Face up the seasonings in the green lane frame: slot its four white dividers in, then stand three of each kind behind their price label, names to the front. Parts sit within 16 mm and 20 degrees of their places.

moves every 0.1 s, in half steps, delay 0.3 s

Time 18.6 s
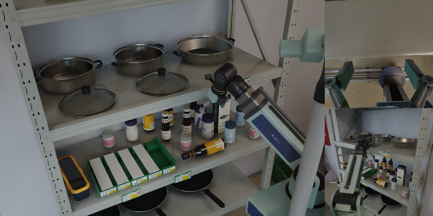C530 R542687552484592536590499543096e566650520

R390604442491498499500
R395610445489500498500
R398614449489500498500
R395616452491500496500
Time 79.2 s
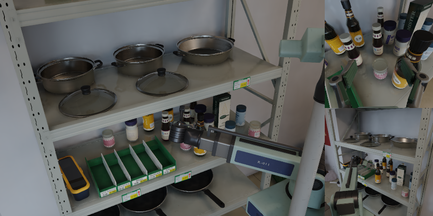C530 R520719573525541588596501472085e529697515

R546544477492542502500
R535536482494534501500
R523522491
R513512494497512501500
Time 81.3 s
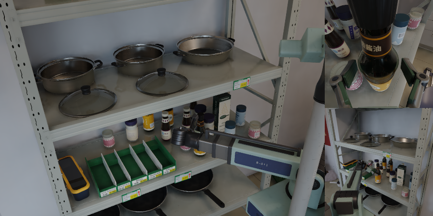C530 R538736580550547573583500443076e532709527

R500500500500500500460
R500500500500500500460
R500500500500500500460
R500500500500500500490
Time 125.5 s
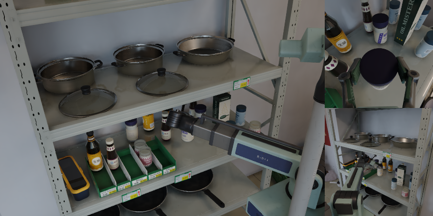C530 R518721591525553581595500470068e525694531

R386460389500448500500
R387458387502450501500
R386460389502452501500
R384464388500450500500
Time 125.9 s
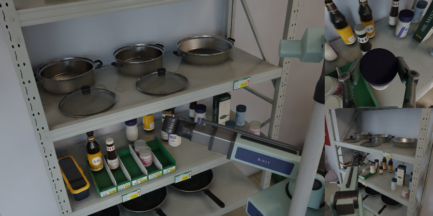C530 R500716575502553585600500498068e522689516

R383478394500450500500
R382492403500448500500
R384510418500448500500
R389524436500448500500
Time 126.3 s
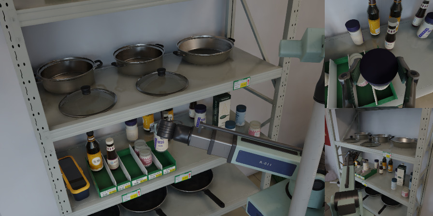C530 R481710556478553582596499526068e517685504

R396534466500450500500
R400538500499452502500
R403536545499456502500
R405532582499458502500
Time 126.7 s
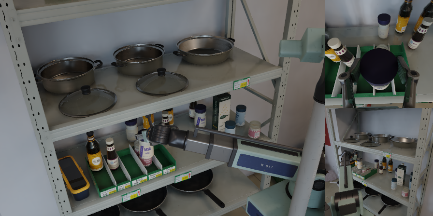C530 R466712545460553575588499548068e512687499

R412526612500464500500
R423520624500468500500
R440512616502476501500
R457508596502482501500
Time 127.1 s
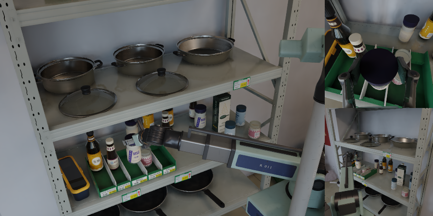C530 R449718553442553562573500569068e506691512

R473506564
R487502535
hold
hold
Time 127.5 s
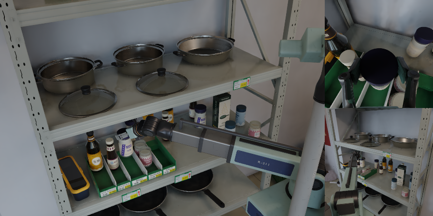C530 R441720568435552555564500577068e501693528

hold
R498518506
R496536509
R495552511
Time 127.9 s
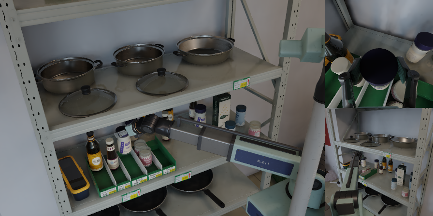C530 R440720570435552555564499577068e501693530

R495556511498500499500
R497554508
R498548506
R500542504
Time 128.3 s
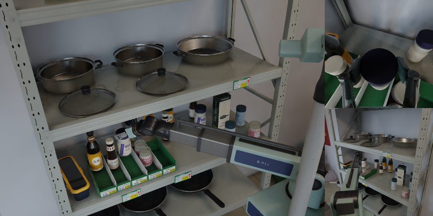C530 R440726571435552555564500577068e500698531

R500536504
R498528503
R499524502
hold
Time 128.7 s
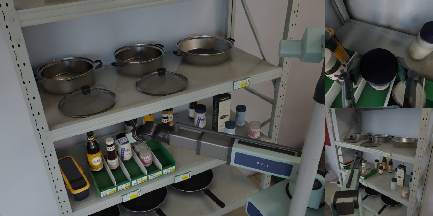C530 R439734572435553554564500577068e500704532

hold
hold
hold
R500502500500500500510
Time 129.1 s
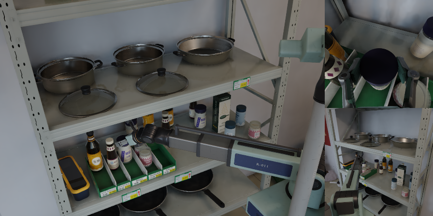C530 R439736573435553554564500577068e499706532

hold
hold
hold
hold
hold
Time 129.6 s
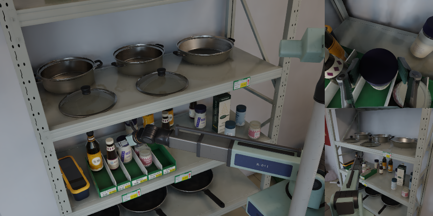C530 R439736573435553554564500577078e499707532

R507492497
R519478486
R532462476
R545448463
R545446470502504501500
R541450488502510504500
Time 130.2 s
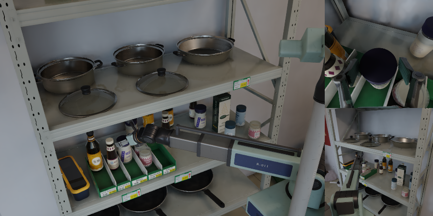C530 R441734571435553554564500577078e501705531

R532462520507518507500
R527470551510528511500
R525472573513536513494
R523474586516542515500
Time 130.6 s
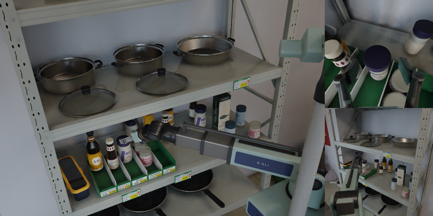C530 R448726569437551559568500573078e507699527

R523474593519544515492
R524474596520546513500
R526472597521546511496
R527472595521546511500
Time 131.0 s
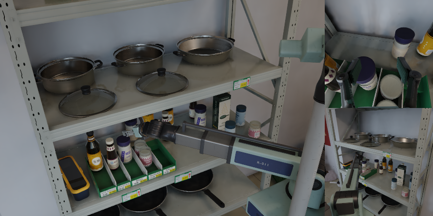C530 R452722582447541574582500558068e505700530

R527472595522546510497
R527472595522546510500
R527472595523546508500
R527474595525546506500
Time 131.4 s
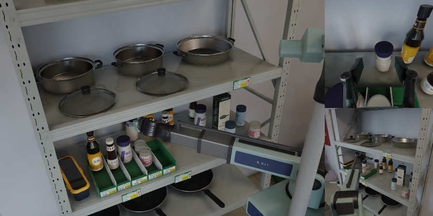C530 R455718595463531587592500539061e499702535

R528474594526546505500
R526474593524546503500
R527474591525546502500
R526474590523544501500
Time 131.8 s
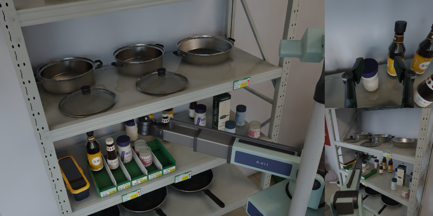C530 R460714611487517598599500514061e491704544

R522478581522540500500
R518480564517532499500
R514486545513524499500
R509492527
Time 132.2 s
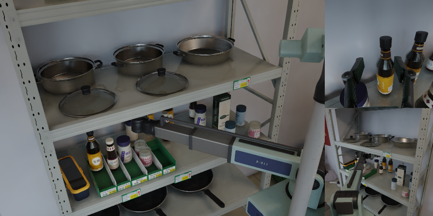C530 R463710624509506599600500491061e482707555

hold
hold
hold
hold
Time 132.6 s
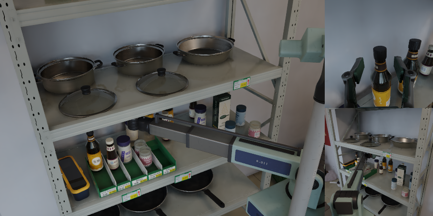C530 R465709629517502599599500483061e477708561

R506500520
R512500541
R515500557
R515502562
R512500555
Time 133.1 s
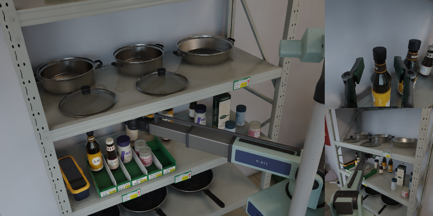C530 R466709632517501599599500483061e478708563

R509502546500500500483
R506500532
R503500521
hold
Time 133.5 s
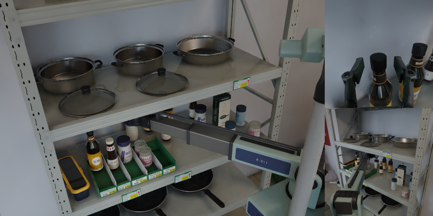C530 R468709640517501599599500483061e479708571

hold
hold
R500500500500500500460
R500500500500500500460
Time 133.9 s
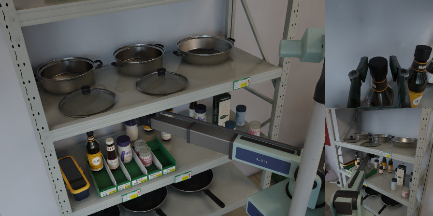C530 R468709642517501599599500483044e479708573

R500500500500500500468
hold
hold
hold
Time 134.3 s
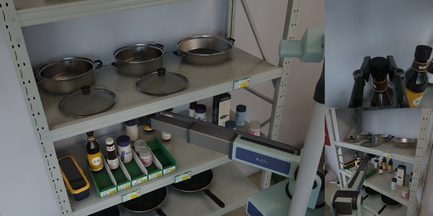C530 R468709642517501599599500483032e479708573

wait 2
R501482498
R500466496
R499450480500498500500
R496442457500494500500
R492442424500488500500
R490448394500484500500
R495448371502480501500
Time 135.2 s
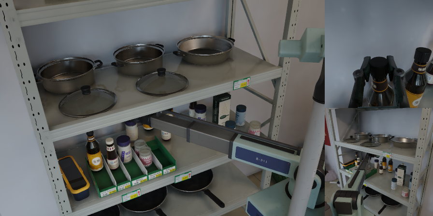C530 R468704640516502599599500484032e480703571

R502452356502478501500
R511456353502476501500
R522462350501476498500
R536466352501476498500
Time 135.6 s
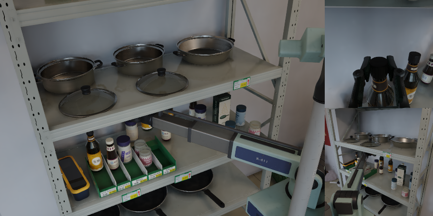C530 R466697623507502600600500493032e485697555

R551474357500476500500
R565480361500474500500
R575484365502472501500
R577490364502470501500
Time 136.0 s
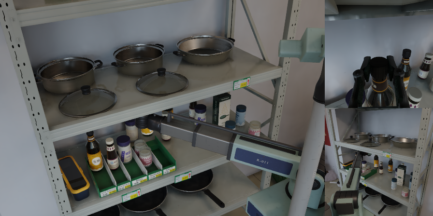C530 R470692601494502600600500506032e497693534

R570494362502468501500
R554496356500466500500
R536494352500462500500
R506494350500458500500
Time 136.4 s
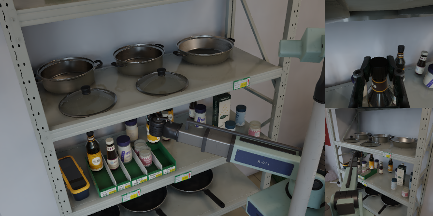C530 R481690580479502598598500521032e517693517

R476496352502454501500
R447496357502454501500
R425494362502456501500
R409490371500458500500
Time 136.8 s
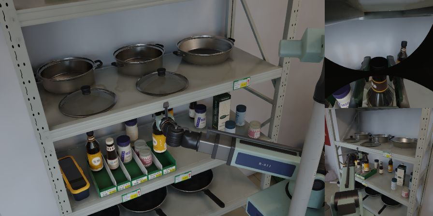C530 R485690560462502593593500538032e532693500

R398488378500460500500
R387488387500460500500
R379486396502460501500
R376488411502456501500
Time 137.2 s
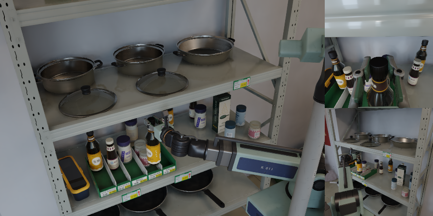C530 R473689537441502580580500559032e531692489

R381492426500452500500
R390496446500450500500
R402498461500448500500
R412502474500446500500
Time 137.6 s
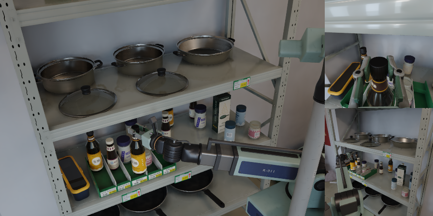C530 R455688523425502566566500575032e522691484

R424502485500448500500
R439502492500454500500
R454498497502464501500
R466498502502472501500
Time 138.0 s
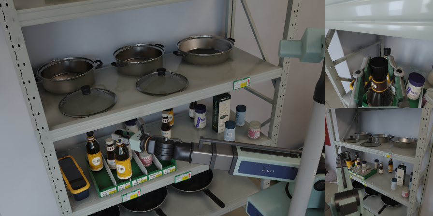C530 R440689517410503543543500590032e516691490

R472498503500476500500
R475496503499478502500
R478496505501480503500
R485494505
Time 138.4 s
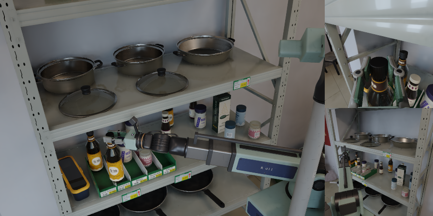C530 R434690517404503528528499596032e513692498

hold
hold
hold
R500496500
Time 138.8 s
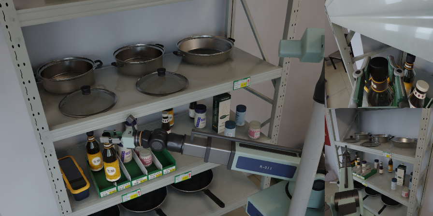C530 R431690518402502518518500598032e511692502

hold
hold
R492496497499496502500
R483498496499492502500
R473498497497488501500
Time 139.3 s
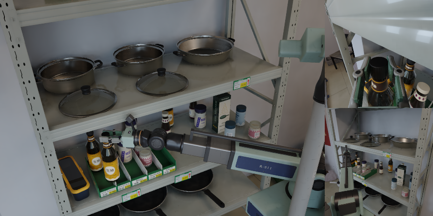C530 R431690518402502518518500598032e511692503

R469500499500486500500
R466500505500484500500
R464500512500482500500
R459500531500478500500
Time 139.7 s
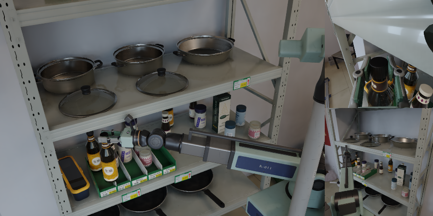C530 R427690518401502513513501599032e508692505

R454498549501474503500
R451498573501468503500
R449498586501464503500
R455498585501466503500
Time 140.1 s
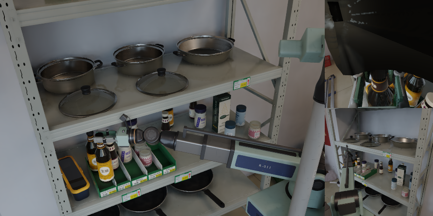C530 R422691520400503505505501600032e502692513

R465498570501472503500
R476496544
hold
hold
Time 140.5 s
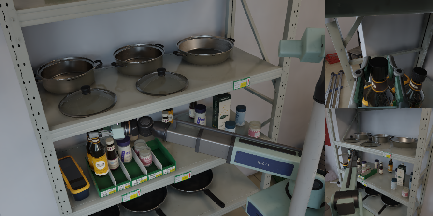C530 R414691532401502487487500599032e494693532

hold
hold
hold
hold
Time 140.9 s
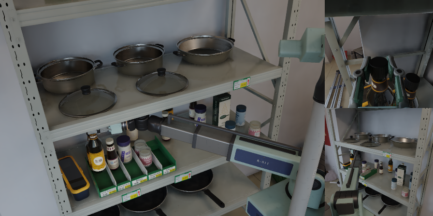C530 R412691536402501482482500598032e491693537

hold
hold
R503494499
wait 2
R501514503
R498532506
R498550511
R497556512
R499552509
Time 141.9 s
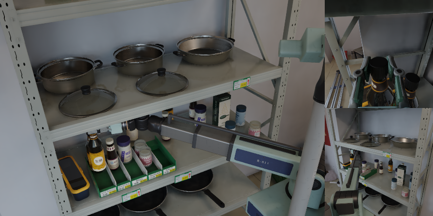C530 R412694537402501482482500598032e491694537

R498546506
R500540504
R500532504
R501526503
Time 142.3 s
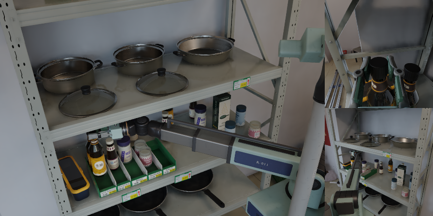C530 R412702538402501482482500598032e491702538

R499520502
R500512500
hold
hold
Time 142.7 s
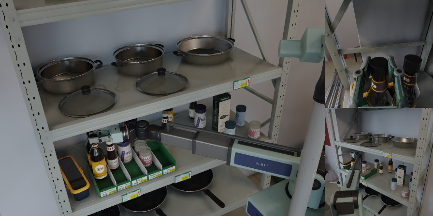C530 R411707539402501482482500598032e491706539

hold
R503498499500500500511
hold
hold
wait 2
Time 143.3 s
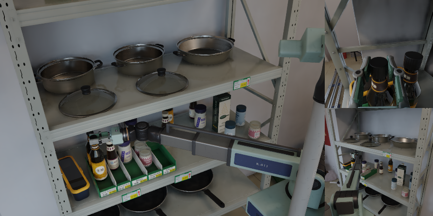C530 R411708539402501482482500598032e491707539

hold
R502500501
R519496503
R540490509
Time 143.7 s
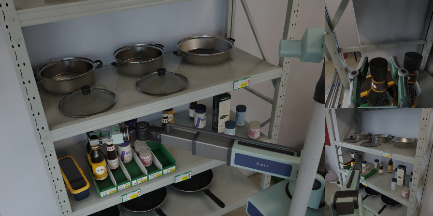C530 R412707539402501482482500598043e491707539

R561484516
R570484524499498497500
R565496547502498494500
R555508571503498488512
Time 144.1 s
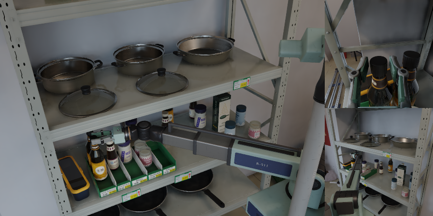C530 R416706540402501482482500598043e495706540

R545522600505498482500
R541528621504496479523
R541532636503496476500
R544534642505496474511
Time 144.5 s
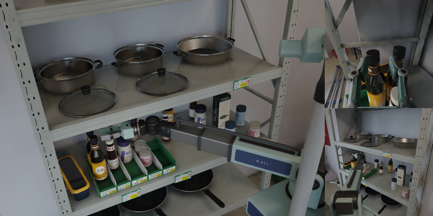C530 R426707551402508481481500598056e503704547

R543534644506496473500
R542534646506496473512
R539532646506496473500
R538532648506496475500
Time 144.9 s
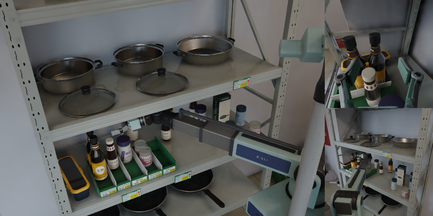C530 R431711569404519479479500598077e507702566

R541532647506494475500
R545532645506494475500
R551534642507496474500
R562534637507498474500
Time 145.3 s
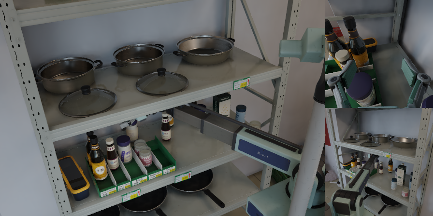C530 R438717594408533478476500597088e509700587

R573540623506504475500
R584544606505508477500
R579544577503512481500
R569538551502512485500
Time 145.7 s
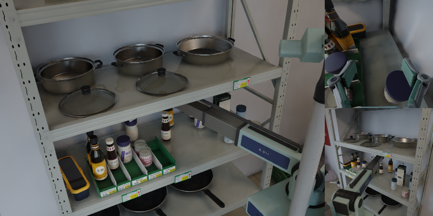C530 R446721612413544478475500597088e512698607

R547528527501510491500
hold
hold
hold
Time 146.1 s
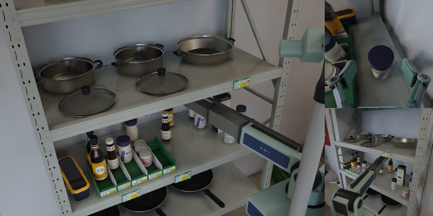C530 R457728622416552483481500598088e521699613

hold
hold
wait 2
R499500502
hold
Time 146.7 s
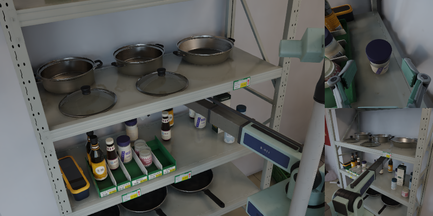C530 R458728623416553484482501598088e522700612

hold
R483510496
R469520492
R454532487
R448536488
R450534489
R453530491
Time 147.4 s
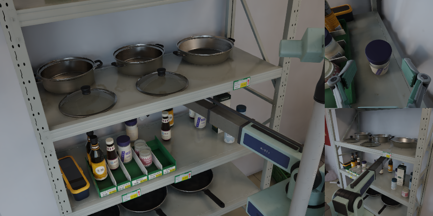C530 R456730622416553484482501598088e519702612

R460526491
R468520491501500498490
R479514496
R487508499
